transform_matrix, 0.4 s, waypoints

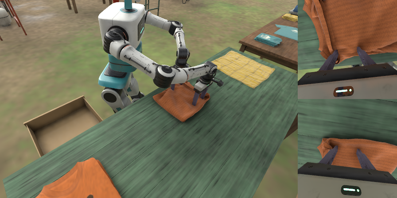R 566 -182 824, 4 4 -100, -62 -78 -6, 78. L 420 -63 827, 4 4 -100, -63 -78 -6, 79. Base. Camera 328 -949 1544, -8 70 -71, 99 16 4
right matrix: 0.781 -0.623 0.036 0.566 -0.624 -0.780 0.042 -0.182 0.002 -0.055 -0.998 0.824; gripper: 0.078
left matrix: 0.777 -0.628 0.038 0.420 -0.629 -0.776 0.041 -0.063 0.004 -0.056 -0.998 0.827; gripper: 0.079
base: 0.000 0.000 0.000

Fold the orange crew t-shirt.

right matrix: 0.779 -0.626 0.031 0.572 -0.627 -0.778 0.032 -0.174 0.004 -0.045 -0.999 0.822; gripper: 0.092
left matrix: 0.777 -0.629 0.031 0.427 -0.629 -0.776 0.034 -0.055 0.002 -0.046 -0.999 0.824; gripper: 0.092
